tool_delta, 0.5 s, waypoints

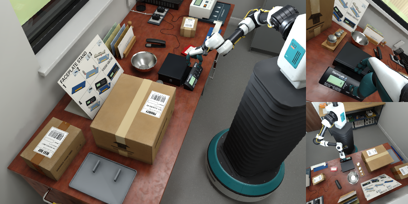R 244 1160 1195, 2 99 -11, -88 7 47, 44, tips 15 17 124, 23 76 125, 7 77 125, -10 40 66, -22 39 60. Base. Camera 1284, -1 79 62, 100 1 0

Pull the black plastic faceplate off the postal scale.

R501499500500500500501t500500500i500500500m500499499r500500499l500500500 B497497517
